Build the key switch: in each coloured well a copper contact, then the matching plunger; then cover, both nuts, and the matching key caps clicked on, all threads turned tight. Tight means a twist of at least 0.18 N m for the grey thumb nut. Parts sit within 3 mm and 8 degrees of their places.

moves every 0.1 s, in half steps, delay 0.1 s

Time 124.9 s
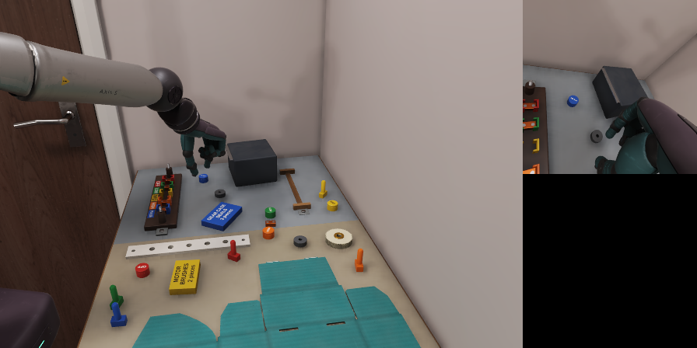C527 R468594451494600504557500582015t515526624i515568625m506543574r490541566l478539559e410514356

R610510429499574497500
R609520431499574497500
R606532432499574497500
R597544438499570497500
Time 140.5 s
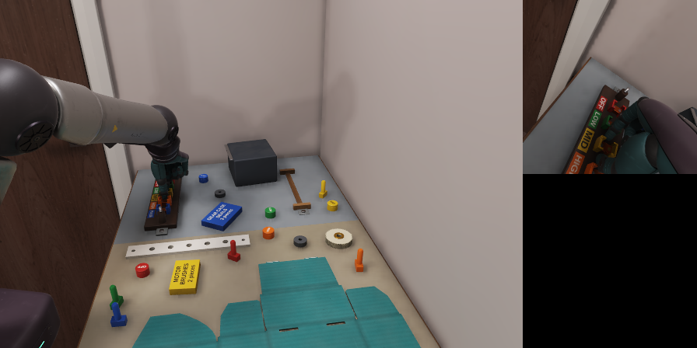C527 R442613459495600500491500600011t515529624i516565625m507545569r490541561l478540556e434527351

Ri499504500m500498504r500501503l500500502
R499496497t501502500i500499500r500500502
R499488497t501507499i501494499m500500498r500500499l501500499
R499476497t501507499i501493499m500500497r500500497l501500497
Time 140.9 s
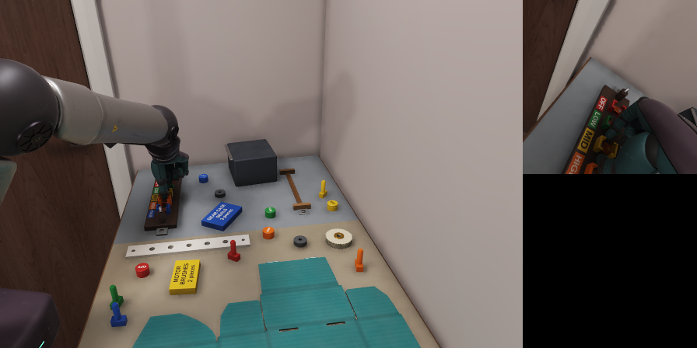C527 R442613459495600500491500600011t515529624i515567625m507543573r490541565l478539559e434527351

R498466499i500496499m500500497
R505452489501504498500t499495501i499503501m499500502r500500502l500500502
R518436473501512498500m499499503r500500502l500500502
R538430445499522497500m500500502r500500502
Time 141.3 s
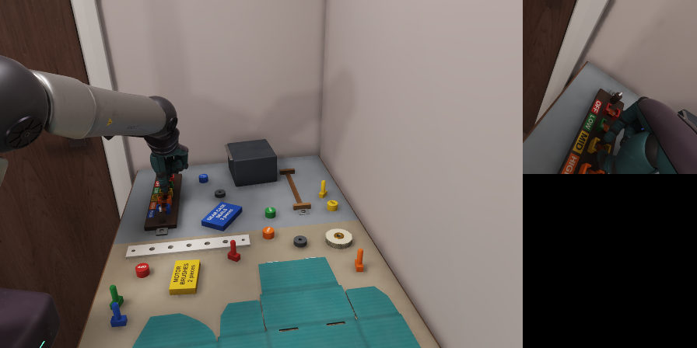C527 R443607458495600500493500600006t515532624i516563625m506543572r490540564l479539558e432526350

R561434416499532497500m500501502r500500502l500500501
R579450392499536497500e438468426
R590464379499538497500
R594478375499538497500
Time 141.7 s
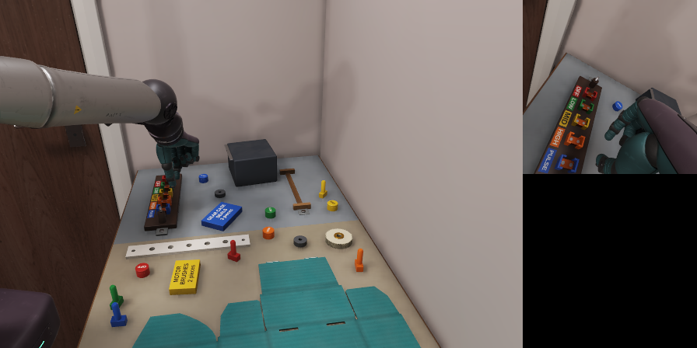C527 R453597445497600501510500600011t515529624i515565625m506544574r490540566l478539559e423520341

R593488372499540497500
R596498371499540497500
R596506371499540497500
R591516375497538496500
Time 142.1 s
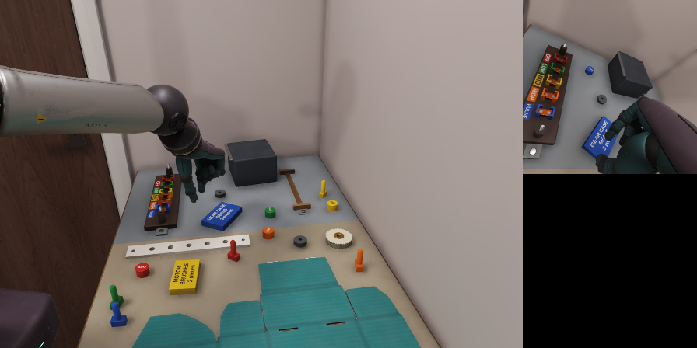C527 R469595424498600501532500595011t515529624i515565625m506544574r490540566l478540559e414517330

R585526384497536496500
R569534404497530496500
R549540431499524497500
R527534458498516499500
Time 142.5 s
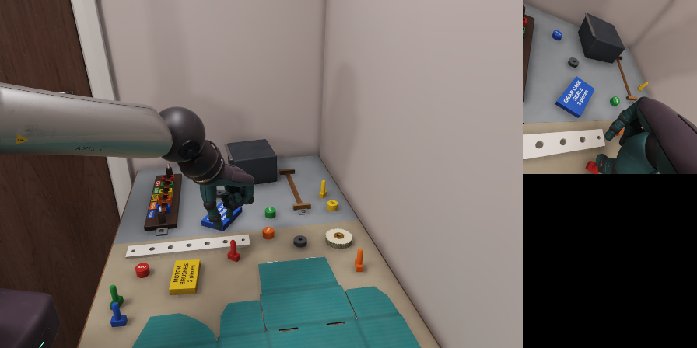C527 R483600406500600500549500587011t515529624i515565625m506544574r490540566l478540559e411517325

R512522479
hold
hold
hold
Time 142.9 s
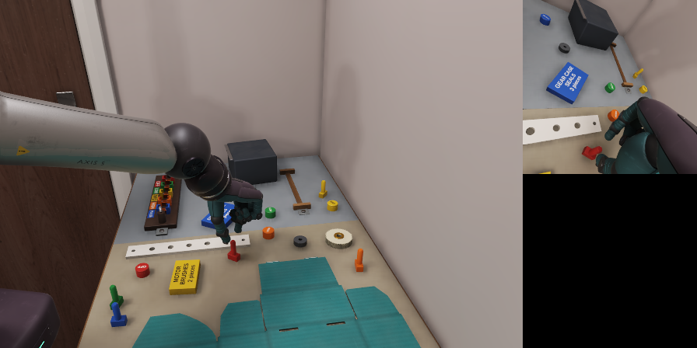C527 R485604403500600500554500584011t515529624i515565625m506544574r490540566l478540559e412517325

hold
R499504497
R499508497
R499516497
R496522498
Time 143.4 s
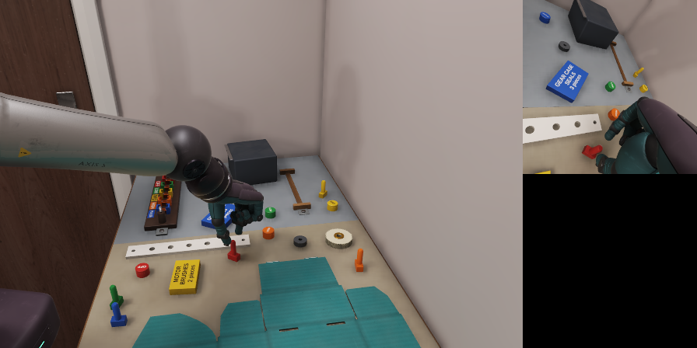C527 R486605403500600500554500584011t515529624i515565625m506544574r490540566l478540559e412517325

R496526498
R496524498
R498518499
hold
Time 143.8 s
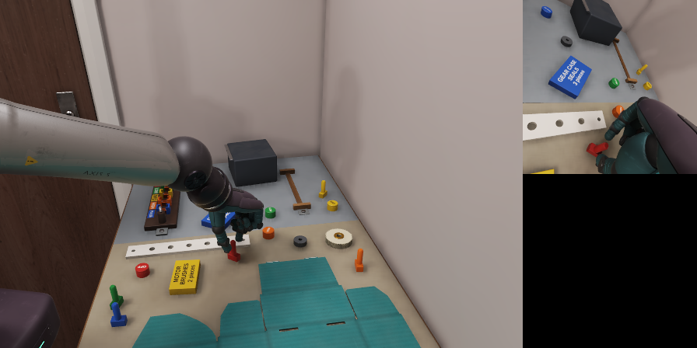C527 R486608403500600500554500584011t515529624i515565625m506544574r490540566l478540559e414518325

hold
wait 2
Rt500505500i500496500
hold
Ri500495500
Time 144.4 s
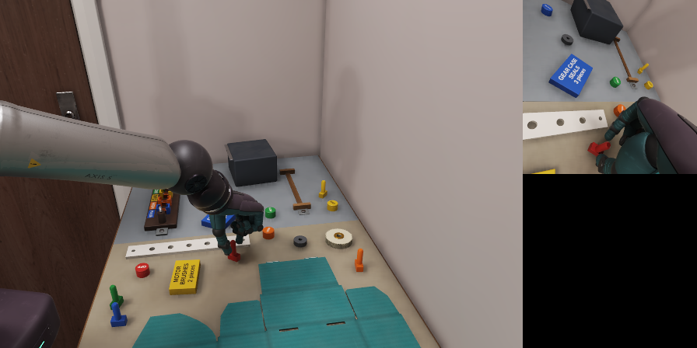C527 R486610403500600500554500584009t515530624i515564625m506544574r490540566l478540559e415518325

Rt500504500i500495500
Ri500495500
Rt500504500i501495500
Rt500501500i500499500
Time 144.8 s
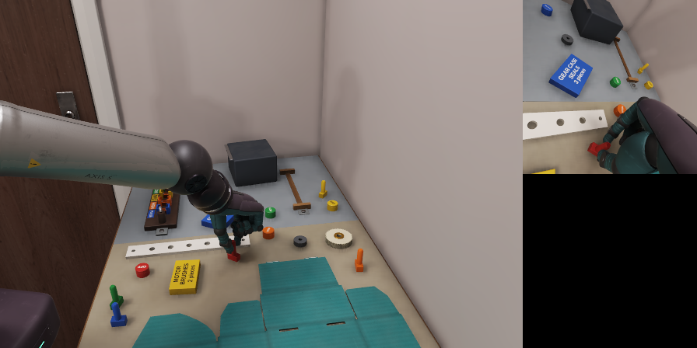C527 R486610403500600500554500584002t515535624i516559626m506544574r490540566l478540559e415518325

Rt501504498i501495498m500500499r500500499
Rt501508497i501491496m500500497r500500497l501500498
Rt501510497i502490497
R498492499m500500497r500500497l501500497
